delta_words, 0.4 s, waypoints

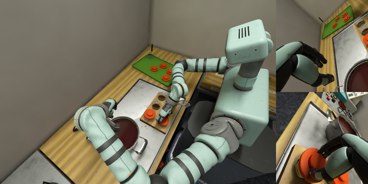R 136 691 381, 1 100 0, -79 0 -61, 33, tips 13 15 104, 18 60 105, 3 61 105. L -122 510 320, -1 98 18, -18 17 -97, 27, tips 12 -19 105, 17 -58 105, 4 -59 105. Base. Camera 772, -1 76 65, 100 2 0

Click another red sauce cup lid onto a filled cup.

R right 1 up 20 tipaway 0 close 15t501516497i500489498m501494498 L right 1 up 2 tipaway 0 close 1t500500500i499500500m500500500 B500500500
